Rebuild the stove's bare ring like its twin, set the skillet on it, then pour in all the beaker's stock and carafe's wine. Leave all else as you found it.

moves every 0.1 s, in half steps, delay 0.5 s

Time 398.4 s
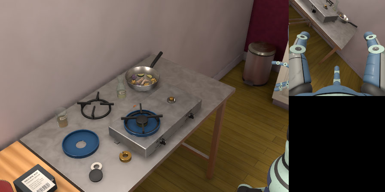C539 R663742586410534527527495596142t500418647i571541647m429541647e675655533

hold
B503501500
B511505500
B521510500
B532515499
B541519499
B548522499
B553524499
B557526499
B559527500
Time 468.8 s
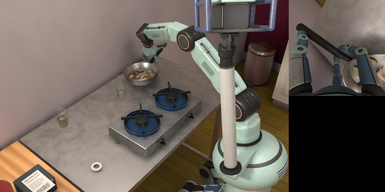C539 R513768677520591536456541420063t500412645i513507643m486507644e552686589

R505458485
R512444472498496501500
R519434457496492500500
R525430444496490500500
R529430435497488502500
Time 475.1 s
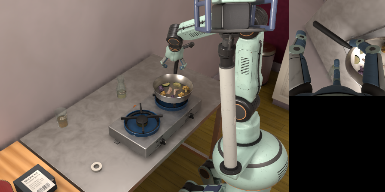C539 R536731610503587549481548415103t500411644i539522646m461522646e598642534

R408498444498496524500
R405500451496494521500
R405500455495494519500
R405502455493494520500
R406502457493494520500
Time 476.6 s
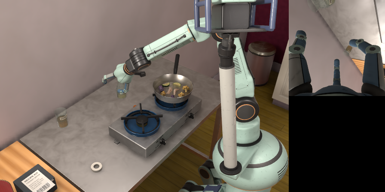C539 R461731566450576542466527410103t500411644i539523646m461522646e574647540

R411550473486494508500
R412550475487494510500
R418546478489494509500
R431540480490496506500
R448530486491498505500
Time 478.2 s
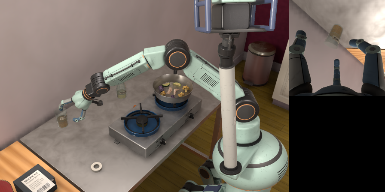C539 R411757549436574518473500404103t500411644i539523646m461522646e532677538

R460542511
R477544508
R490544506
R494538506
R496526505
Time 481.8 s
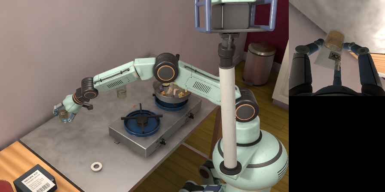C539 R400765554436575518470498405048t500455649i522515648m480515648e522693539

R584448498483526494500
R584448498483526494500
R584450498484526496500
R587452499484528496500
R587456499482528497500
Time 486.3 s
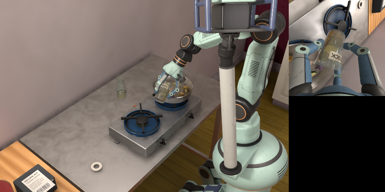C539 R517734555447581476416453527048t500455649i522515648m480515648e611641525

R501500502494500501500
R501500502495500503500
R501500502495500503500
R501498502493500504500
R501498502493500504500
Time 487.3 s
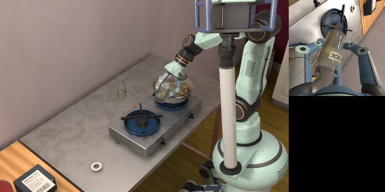C539 R517734556442575467419451532048t500455649i522515648m480515648e607641525

R501500502492500502500
R501500502495500503500
R501498502495500503500
R501498502495500503500
R501500502493500504500
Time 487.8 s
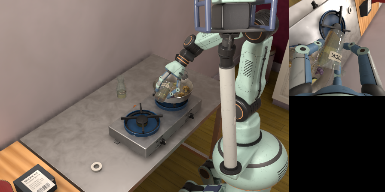C539 R518734556440571463420451535048t500455649i522515648m480515648e604641526

R501500502493500504500
R502500503495500503500
R503500501495500503500
R501500502495500503500
R501498502493500504500
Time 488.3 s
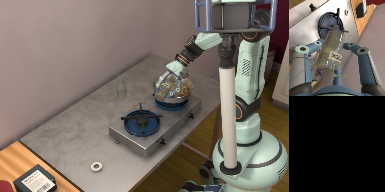C539 R518734557438567459422450538048t500455649i522515648m480515648e602641527

R502498503493500504500
R502500503495500503500
R501500502495500503500
R501500502495500503500
R502500503493500504500
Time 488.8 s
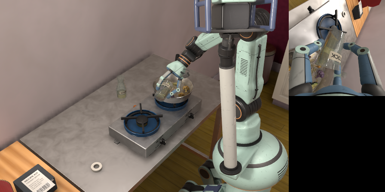C539 R518733557436562455423450540048t500455649i522515648m480515648e599641529

R502500503493500504500
R502500503495500503500
R503498501495500503500
R501500502494500501500
R502500503492500502500
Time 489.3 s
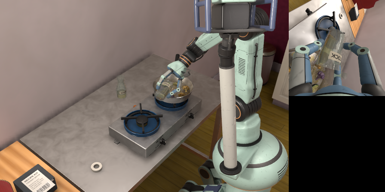C539 R518733558434558452425450543048t500455649i522515648m480515648e597642532

R502500503493500504500
R502500503495500503500
R502500503493500504500
R502500503491500505500
R502500503491500505500
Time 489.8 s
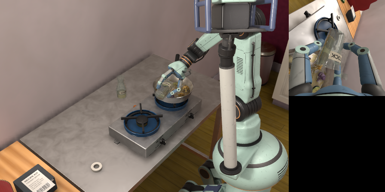C539 R519733558432553449426451546048t500455649i522515648m480515648e595642534

R503500505491500505500
R503500505490500506500
R504500507488500507500
R504500507486500508500
R505496509484500509500
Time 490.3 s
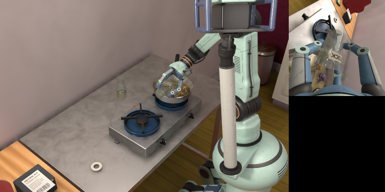C539 R519733559430546445429451550048t500455649i522515648m480515648e592643538

R506496510481500511500
R506496510479500512500
R505496513477500513500
R507496512477500513500
R507496512479500512500
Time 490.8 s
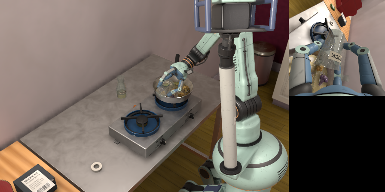C539 R520732561427535441432452555048t500455649i522515648m480515648e588644545

R506498510483500510500
R504498507488500507500
hold
R500500500
hold
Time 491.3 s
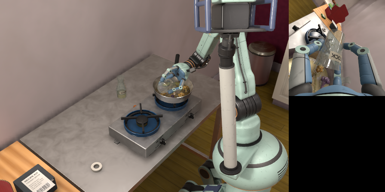C539 R522731564425514436437457564048t500455649i522515648m480515648e583649557

hold
hold
hold
hold
R499500498503500498500
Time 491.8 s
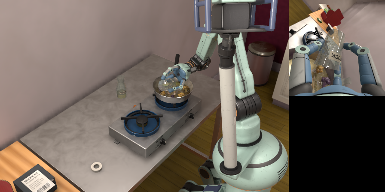C539 R523730565424506435439459567048t500455649i522515648m480515648e581651563

R497498495510500494500
R493496488519500489500
R490498483528500484500
R491496480535500480500
R491494480538500478500
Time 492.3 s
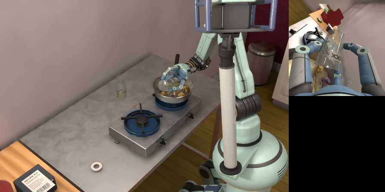C539 R523730565424507435439459567048t500455649i522515648m480515648e581651563

R490494478543498475500
R488492479547498473500
R488488479550500471500
R484486479553500472500
R466478478553494476500
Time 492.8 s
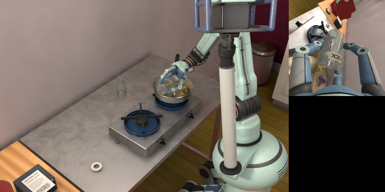C539 R521730561427533440432452556048t500455649i522515648m480515648e587645549

R444470479550488483500
R418470482546480492500
R401474485539476500500
R394482487534474503500
R394490492532474503500
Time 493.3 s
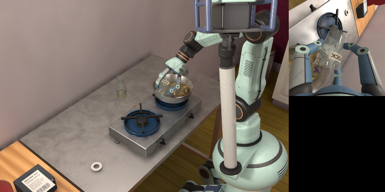C539 R517729556442573464419451532048t500455649i522515648m480515648e605641525

R393496494529474502500
R394500496527474503500
R395506498528474505500
R394512501528474505500
R397520501527474503500
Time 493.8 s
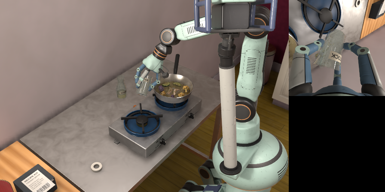C539 R492722552450585486414449495048t500455649i522515648m480515648e604641535

R397528501527474503500
R400536502527472503500
R403544503525472504500
R405552504525472504500
R408556504527474503500
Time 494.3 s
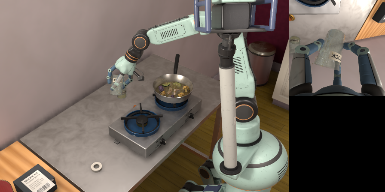C539 R463723552450586497421453461048t500455649i522515648m480515648e580646541

R411562505526474501500
R413568506524472502500
R419572507524474502500
R419576507523474500500
R421576506522474501500
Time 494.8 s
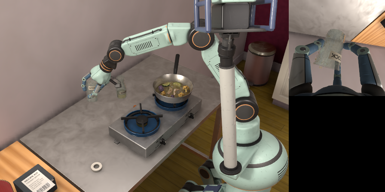C539 R435733552447585505437464431048t500455649i522515648m480515648e554657542

R423578507522474501500
R433580508522478501500
R449580508516484500500
R472574507509490499500
R491566508
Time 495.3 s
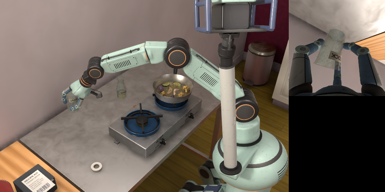C539 R411750552444582510458481411048t500455649i522515648m481515648e532677540

R500546504
R502526503
R502514503
hold
hold
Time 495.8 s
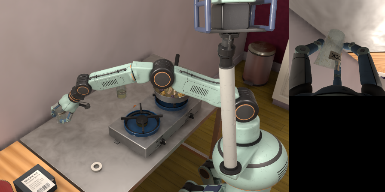C539 R396769553442580512473494404048t500455649i522515648m481515648e518701539

hold
hold
hold
hold
hold
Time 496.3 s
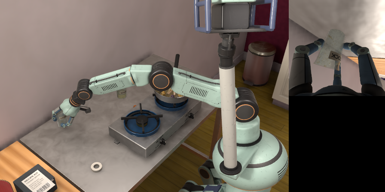C539 R396775554442580512472494404048t500455649i522515648m481515648e517704539

hold
Rt500478498i510506500m491505500
Ri509505500
Rt500478498i509506500
Rt500479495i509506500m490505500
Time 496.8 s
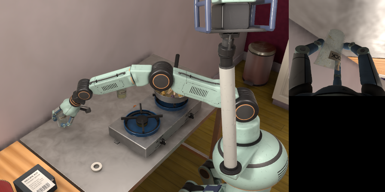C539 R396775554442580512472494404048t500455649i522515648m481515648e517704539

Rt500488498i509504499m490504500
Rt500496499m490504499
Rt500504501m493502499
Rt500505501i502500499
hold
